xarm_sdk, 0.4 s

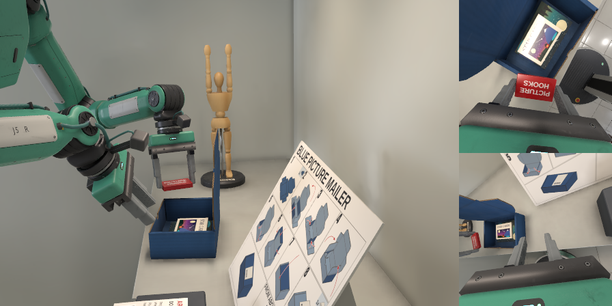R 452 -176 938, 47 40 -79, 10 -91 -40, 36. L 457 180 877, 9 -24 -97, -93 -36 0, 74. Base. Camera 627 -1054 1266, -3 97 -25, 100 2 -3
right.set_servo_cartesian([451.6, -176.3, 938.3, -152.9, -27.6, -7.3])
right.set_gripper_position(278)
left.set_servo_cartesian([457.3, 180.2, 877.1, 179.7, -14.6, -68.7])
left.set_gripper_position(569)
base.move(0.0, 0.0, 0.0)

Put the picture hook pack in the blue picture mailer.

right.set_servo_cartesian([451.6, -176.6, 937.8, -152.9, -27.6, -7.3])
left.set_servo_cartesian([481.4, 86.0, 877.9, 179.8, -14.8, -89.7])
left.set_gripper_position(550)
base.move(-0.1, 0.0, 0.0)
